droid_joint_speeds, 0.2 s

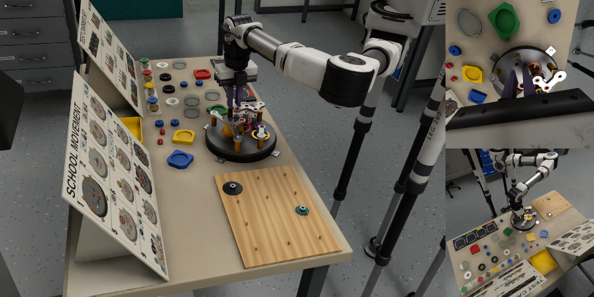R joints -49 98 88 125 82 87 8, 622 -92 93, -1 0 -100, -99 -11 1, 13. Torso joints 659. Base. Camera 920 881 702, -21 -77 -61, -97 24 4

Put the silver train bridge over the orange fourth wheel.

[0.01, -0.04, 0.09, 0.01, 0.08, -0.05, -0.01, 1.00, 0.000, 0.000, 0.000, 0.00]
